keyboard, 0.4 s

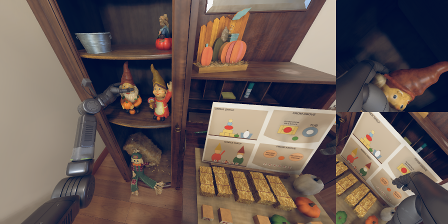R 412 254 114, 0 100 0, -7 0 100, 96, tips 15 -12 123, 21 106 124, 4 106 125, -13 107 122, -28 104 102. L -218 249 580, 87 1 50, 50 0 -87, 68, tips 14 -2 125, 20 -85 125, 4 -87 125, -13 -89 122, -27 -84 109. Base. Camera 540, -1 59 81, 100 1 0

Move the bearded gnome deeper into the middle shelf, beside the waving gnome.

L> d55 r3 w46 e4 x15
